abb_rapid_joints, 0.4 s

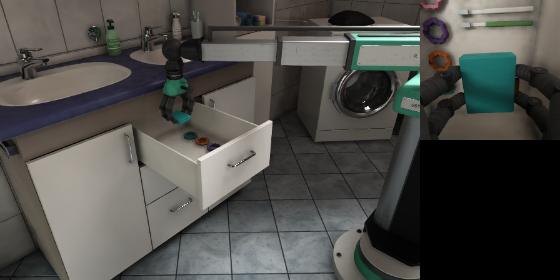R joints 53 189 223 0 -90 -54, 581 -717 186, 0 0 -100, 100 0 0, 55, tips 18 -37 146, 18 34 146, -18 35 146, -18 -36 146. Torso joints 692. Camera 1246 145 688, -60 -63 -49, -71 70 -3
MoveAbsJ [53.5,188.7,223.2,-0.1,-90.1,-53.6], vmax, fine, tool0;
g_MoveTo 55.2;
Set_thumb [18.4,-37.1,146.4];
Set_index [18.4,34.1,146.3];
Set_middle [-18.4,34.8,146.3];
Set_ring [-18.4,-36.3,146.4];
Set_torso [691.6];

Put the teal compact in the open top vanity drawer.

g_MoveTo 40.3;
Set_thumb [18.4,-28.0,145.0];
Set_index [18.4,20.3,143.6];
Set_middle [-18.4,20.3,143.5];
Set_ring [-18.4,-21.3,143.7];
Set_torso [643.8];
